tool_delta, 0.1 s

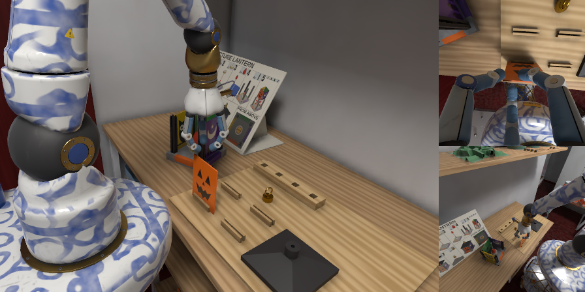R -20 335 650, 3 100 7, 16 6 -98, 24, tips 0 -20 147, 17 10 146, -17 10 146. Base. Camera 496, 2 46 89, 100 -5 0

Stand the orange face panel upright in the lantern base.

R498529497494494505499t500500500i500499499m500500500 B500500500
